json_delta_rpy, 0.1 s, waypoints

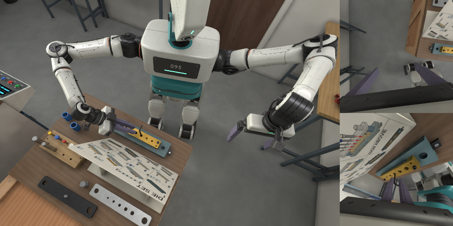R 377 -165 106, -14 69 -71, -93 -33 -13, 19. L 407 330 298, 0 0 -100, 0 -100 0, 128. Base. Camera 678 58 910, -47 -6 -88, -19 98 4

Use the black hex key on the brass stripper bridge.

{"right": {"position": {"x": -5.1, "y": 1.0, "z": 9.1}, "rotation": {"roll": -7.9, "pitch": -1.6, "yaw": 12.6}, "grip": 0.23}, "left": {"position": {"x": 0.3, "y": 0.8, "z": -0.6}}, "base": {"forward": -0.1, "left": 0.0, "turn_left": 0.0}}
